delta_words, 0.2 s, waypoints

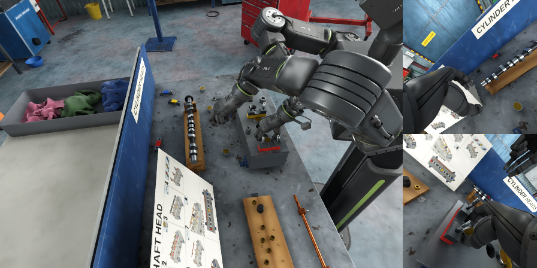R 187 637 542, 0 100 0, -100 0 -2, 26, tips 12 18 105, 20 56 106, 5 57 105, -8 36 47, -18 35 42. L 31 518 535, 0 100 0, 99 0 15, 42, tips 13 -12 105, 20 -67 106, 5 -67 105, -9 -34 55, -18 -32 50. Base. Camera 773, -6 73 68, 100 9 0

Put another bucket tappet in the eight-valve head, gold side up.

R left 2 up 12 away 2 close 1t500500500i500501500m500500500r500499501l500500500 L left 66 down 38 near 8 cw 1 open 1t500500500i500500500m500500500r500500500l500500500 B500500500
